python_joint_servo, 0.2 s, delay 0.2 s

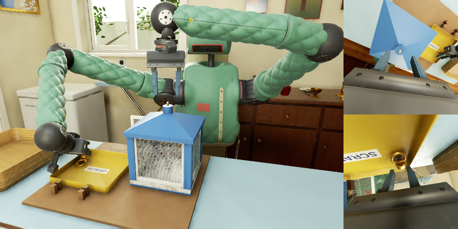R joints -37 122 20 103 -45 109 -152, 558 -530 53, -77 8 -64, -10 -100 0, 32. L joints 119 9 -87 91 119 -96 85, 628 -207 306, 0 0 -100, 0 -100 0, 56. Torso joints 452. Camera 1340 -159 455, -95 -4 -30, -4 100 -1
right.servo_j([-0.648, 2.127, 0.341, 1.801, -0.786, 1.901, -2.652])
right.gripper.move(0.032)
left.servo_j([2.080, 0.153, -1.514, 1.593, 2.072, -1.679, 1.484])
left.gripper.move(0.056)
torso.move(0.452)

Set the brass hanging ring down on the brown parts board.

right.servo_j([-0.670, 2.127, 0.344, 1.803, -0.795, 1.878, -2.653])
